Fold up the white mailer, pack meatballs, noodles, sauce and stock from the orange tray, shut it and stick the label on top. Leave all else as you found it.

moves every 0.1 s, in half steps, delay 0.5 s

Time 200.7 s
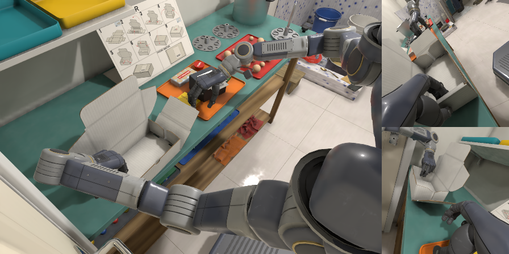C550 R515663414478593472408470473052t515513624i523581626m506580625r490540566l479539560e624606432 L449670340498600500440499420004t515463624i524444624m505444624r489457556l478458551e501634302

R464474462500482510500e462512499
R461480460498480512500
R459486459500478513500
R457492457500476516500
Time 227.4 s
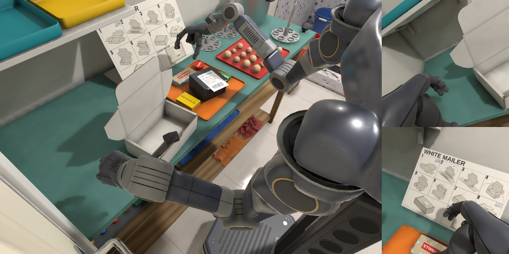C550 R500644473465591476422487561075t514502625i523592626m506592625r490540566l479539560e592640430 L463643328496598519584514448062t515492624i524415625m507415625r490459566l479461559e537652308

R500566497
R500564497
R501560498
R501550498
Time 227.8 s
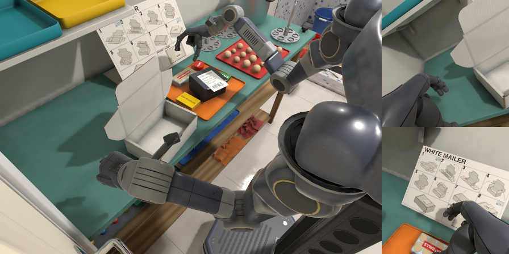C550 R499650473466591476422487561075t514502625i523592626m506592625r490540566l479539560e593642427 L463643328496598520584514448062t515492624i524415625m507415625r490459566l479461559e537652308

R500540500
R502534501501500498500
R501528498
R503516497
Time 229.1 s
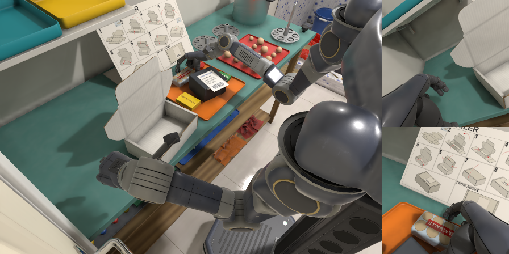C550 R499674473466591476422487561070t515504624i523590626m506589625r490540566l479539560e594646419 L463643328496598520584514448062t515492624i524415625m507415625r490459566l479461559e537652308

Rt500504500i501496500m500495500
Rt500504500i500496500m500495500
Rt500499500i500495500m500500499
Rt500502500i499500500m500499500
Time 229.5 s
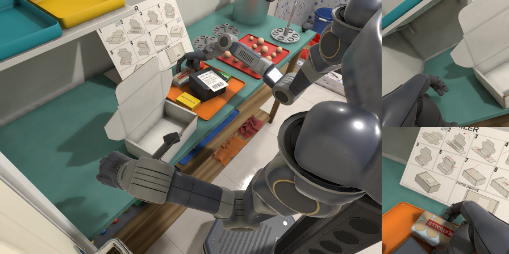C550 R499674473466591476422487561061t515509624i523586626m506583625r490540566l479539560e594646419 L463643328496598520584514448062t515492624i524415625m507415625r490459566l479461559e537652308

Rt500507499i500499499m500497499r500501499l500500499
Rt500513499i500497499m500494499r500500497l500500497
Ri500495500
Rt500512499i500494500m500492499r500500497l501500497
Rr500500497
Rt501512499r500500497l501501498
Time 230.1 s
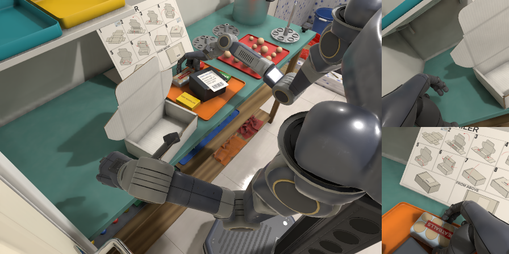C550 R499674473466591476422487561056t515510624i524583625m506580625r490540566l479539559e594646419 L463643328496598520584514448062t515492624i524415625m507415625r490459566l479461559e537652308

Rr500500497l500501498
hold
Rr500501497l500500498
hold
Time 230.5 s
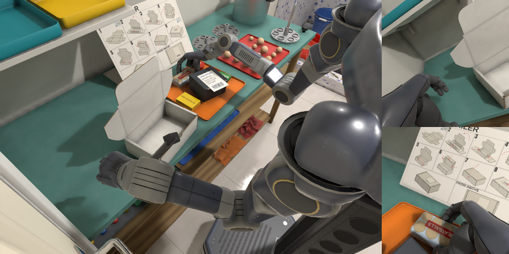C550 R499674473466591476422487561054t515511624i524582625m506579625r490540562l479539556e594646419 L463643328496598520584514448062t515492624i524415625m507415625r490459566l479461559e537652308

Rr500501498l500501498
R500496500
hold
Rr500501499l500501499
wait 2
R503466497r499502499
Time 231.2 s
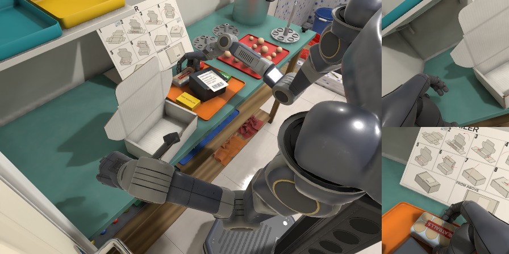C550 R499674473466591476422487561054t515511624i524582625m506579626r490541557l478541552e594646420 L463643328496598520584514448062t515492624i524415625m507415625r490459566l479461559e537652308

R503434497
R504410498e500482531
R505400494500496500500
R508398484
R514402470499496502500
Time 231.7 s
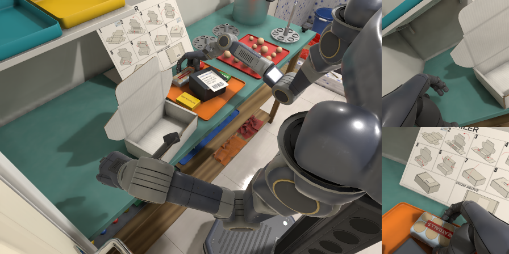C550 R499671473466591476422487561054t515511624i524582625m506579626r490542556l478542551e594646420 L463643328496598519584514448062t515492624i524415625m507415625r490459566l479461559e537652308

R524416452500496500500
R533432434500496500500
R540458419500496500500
R545480410500496500500
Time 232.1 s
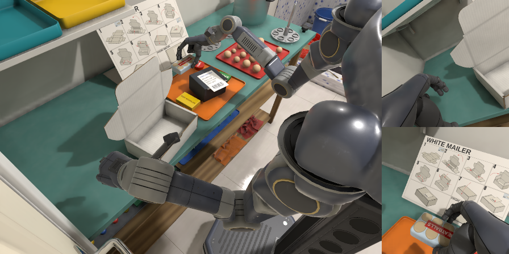C550 R500650472467591476421487560054t515511624i524582625m506579626r490543555l478542551e593642427 L463643328496598520584514448062t515492624i524415625m507415625r490459566l479461559e537652308

R540496404498494499500
R531506399
R517510397498496499500e514526439
R500510396500494500500e509520445
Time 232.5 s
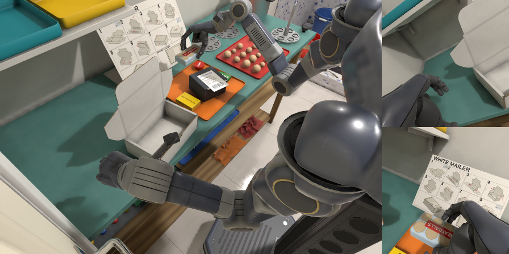C550 R507636458467591475419486557054t515511624i524582625m506579626r490543555l478542551e595644425 L463643328496598519584514448062t515492624i524415625m507415625r490459566l479461559e537652308

R482510399e502514457
R464508403498496499500
R450508410497494500500
R441508415
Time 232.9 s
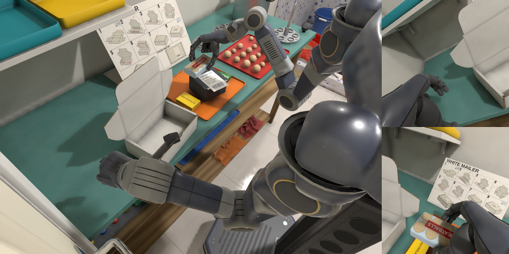C550 R514636437468591474418487555054t515511624i524582625m506579626r490543555l478542551e599650411 L463643328496598519584514448062t515492624i524415625m507415625r490459566l479461559e537652308

R434508420500496500500
R431506423500496500500
R431510423499496502500
R432518426499496502500
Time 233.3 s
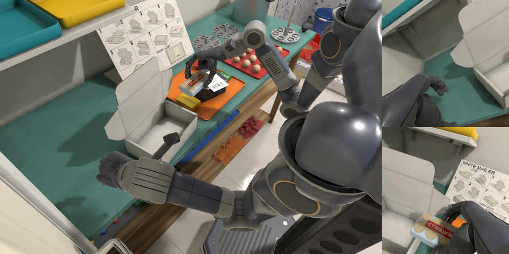C550 R507638415469591472416487552054t515511624i524582625m506579626r490543555l478542551e597652405 L463643328496598520584514448062t515492624i524415625m507415625r490459566l479461559e537652308

R438532431502496501500e460488511
R446548440e474494500
R462570458499498502500e500506484
R479584475
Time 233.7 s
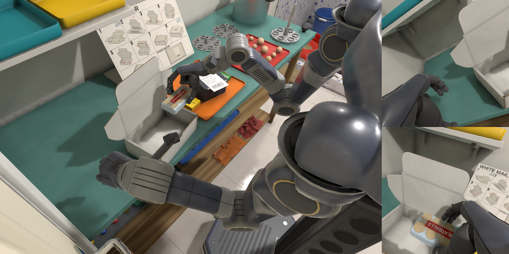C550 R492641397470591471414488550054t515511624i524582625m506579626r490543555l478542551e588650410 L463643328496598520584514448062t515492624i524415625m507415625r490459566l479461559e537652308

R494584492
R503576500
R503560503
R503542503500500500500
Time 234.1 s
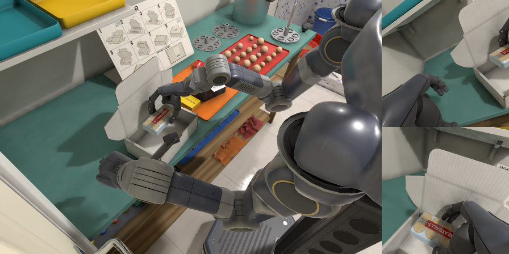C550 R479652384471591471413487547054t515511624i524582625m506579626r490543555l478542551e582648410 L463643328496598520584514448062t515492624i524415625m507415625r490459566l479461559e537652308

R503530503
R503522500
R503510500
hold
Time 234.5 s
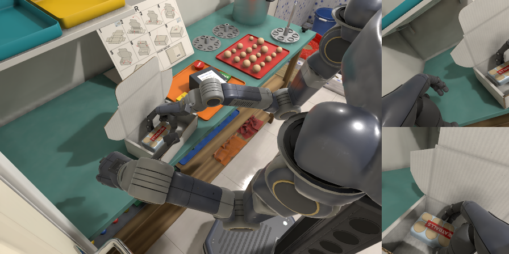C550 R478669382470591470413487547054t515511624i524582625m506579626r490543555l478542551e589652403 L463643328496598520584514448062t515492624i524415625m507415625r490459566l479461559e537652308

hold
hold
hold
R502498501
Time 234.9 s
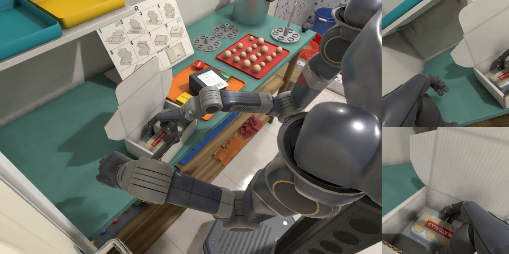C550 R478674382471591470413487547054t515511624i524582625m506579626r490543555l478542551e591652402 L463643328496598520584514448062t515492624i524415625m507415625r490459566l479461559e537652309

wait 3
Rt501506500i500497500m500496499
Rt500501500i500499500m500499500
Rt500499500i500502500m500502500
Rt500498500i500503500m500503500
Rt500497500i500504500m500504500
Rt500496500i500504500m500507500r500499502l500499501
Rt500498500m500505500r501496504l501498505
Rr500499505l500499503
R503478500r500499503l501498505
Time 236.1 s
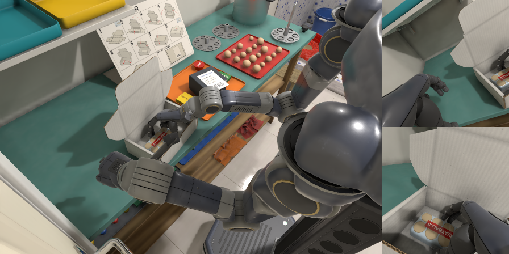C550 R478674383471591470413487547058t515509624i524583625m507581626r490543555l478542551e591652402 L463643328496598520584514448062t515492624i524415625m507415625r490459566l479461559e537652308

R503436500r500501504l500500503
R513414506501500498500r500500504e473488530
R531418515504502495500l500500502e480488528
R553438530508506491500t500492500i499508500m500508500r500500502
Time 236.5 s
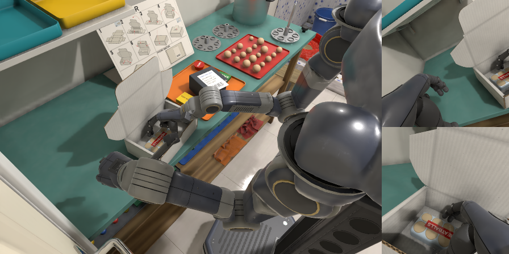C550 R478674383471591470413487547066t515506624i524587625m507587626r490541559l478541554e591652402 L463643328496598520584514448062t515492624i524415625m507415625r490459566l479461559e537652308

R575462544509506489500t500485500i499517500m500517500
R589482550510506488500t500485499r500499501l501500501
R592492552511508486500m500509499r500499501
R588494557510508485500i500502500l501499501
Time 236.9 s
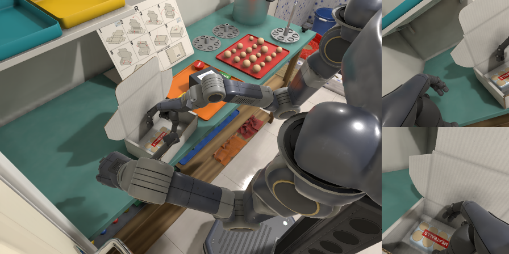C550 R482658384472592472413488548066t515506624i524587625m507587626r490541564l478540558e587651406 L463643328496598520584514448062t515492624i524415625m507415625r490459566l479461559e537652308

R583496563509508486500
R567498573510508488500
R542498584511508486500
R506498590510508485500
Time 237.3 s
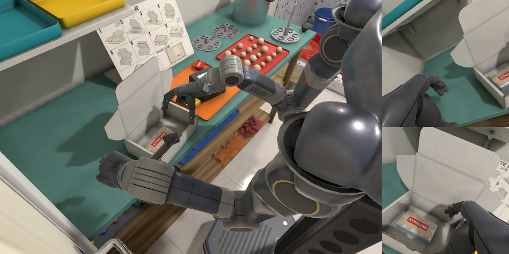C550 R499652396478596480415491552096t515490624i523604625m507604626r490540565l479540559e595653400 L463643328496598520584514448062t515492624i524415625m507415625r490459566l479461559e537652308

R469502588510508485500e458478598
R449518575510508488500e459474585
R449538559510508488500
R461552538509506489500
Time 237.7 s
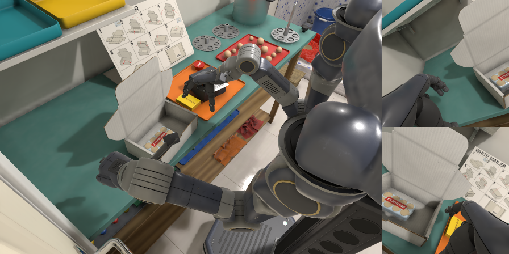C550 R513652412487598489418495557096t515489624i523605625m507605625r490540566l479539560e600654396 L463643328496598520584514448062t515492624i524415625m507415625r490459566l479461559e537652308

R479558519507504495500
R493548505504502498500
R501522498
hold
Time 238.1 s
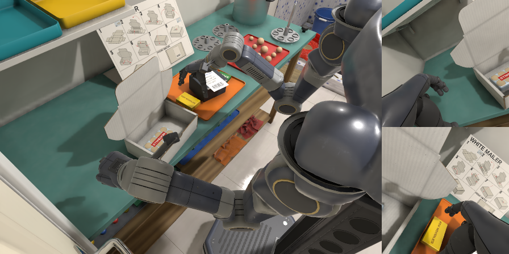C550 R504656430497600496421500561096t515489624i523605625m507605625r490540566l479539560e591649413 L463643328496598519584514448062t515492624i524415625m507415625r490459566l479461559e537652308

hold
R503522500500504500500
R503544500500506500500
R504546498502504501500
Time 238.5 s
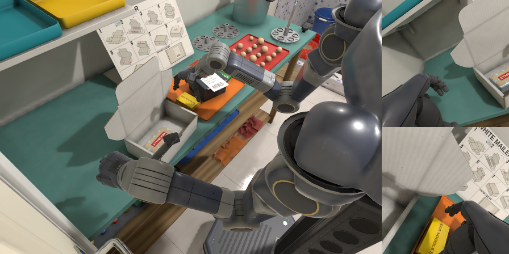C550 R501666432501600500422501563096t515489624i523605625m507605625r490540566l479539560e591650411 L463643328496598520584514448062t515492624i524415625m507415625r490459566l479461559e537652308

R503536500
R503520500
hold
hold
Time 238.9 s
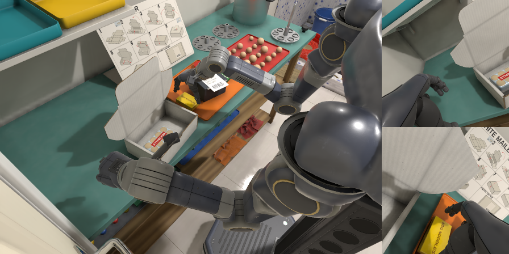C550 R501671432501600500424501565096t515489624i523605625m507605625r490540566l479539560e593651408 L463643328496598520584514448062t515492624i524415625m507415625r490459566l479461559e537652308

Rt500507501i500495501m500495500
Ri500494501m500494500
Rt500506500i500495500m500494500
Rt500504500i500496500m500494501
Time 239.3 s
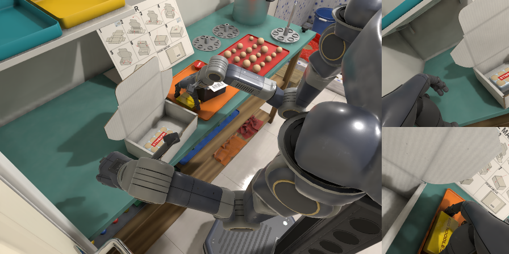C550 R502676432500600500424500565096t515489624i523605625m507605625r490540566l479539560e595652405 L463643328496598520584514448062t515492624i524415625m507415625r490459566l479461559e537652308

Rt500504500i500496500m500494500
Rt500505500i500496500m500495500
Rt500501500i500496500m500501500
Rt500504501i501500500m500499500
Rt500509501i500498500m500496500r500501498l500501498
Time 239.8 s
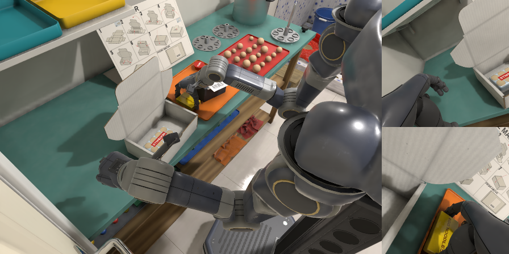C550 R502676432500600500424500565086t515497624i523598626m507598625r490540566l479539560e595652405 L463643328496598520584514448062t515492624i524415625m507415625r490459566l479461559e537652308

Rt500514501i500496501m500494500r500500497l500500497
Ri499495501r500500497l501500497
Ri500493501m500493500r500500497l501500497
Rr500500497
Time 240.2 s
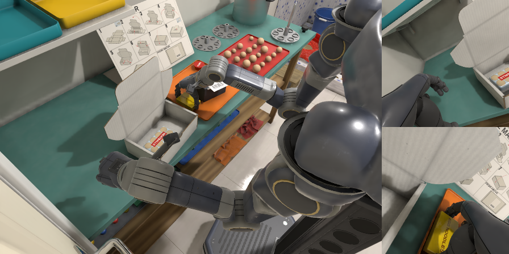C550 R502676432500600500424500565083t515498624i523595625m507596625r490540566l479539560e595652405 L463643328496598520584514448062t515492624i524415625m507415625r490459566l479461559e537652308

Rr500500497l500500498
Ri499494501r500500497l500500498
R501494498
R503468497r500501498l500501498
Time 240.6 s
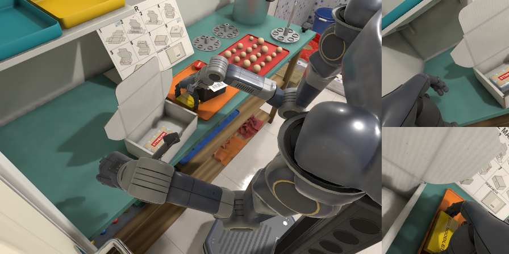C550 R502676432500600500424500565080t515500625i523595626m507596625r490540563l479539557e595652405 L463643328496598520584514448062t515492624i524415625m507415625r490459566l479461559e537652308

R506440492
R518426478498498499500
R527422460498496499500r499501499l500501499e488492521
R515432440500494500500e482490522
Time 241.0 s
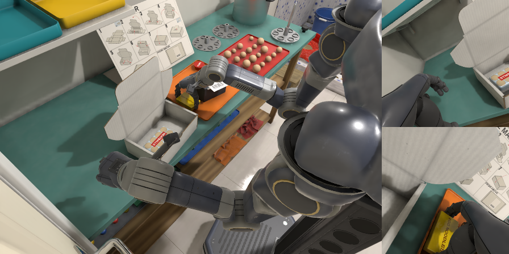C550 R502676432500600500424500565080t515500625i524595626m507595625r490540559l479539554e595652406 L463643328496598520584514448062t515492624i524415625m507415625r490459566l479461559e537652308

R497448425500494500500e465486523
R473460416500494500500t501512501r500501499l500501499
R456470412498494499500
R445476413498494499500
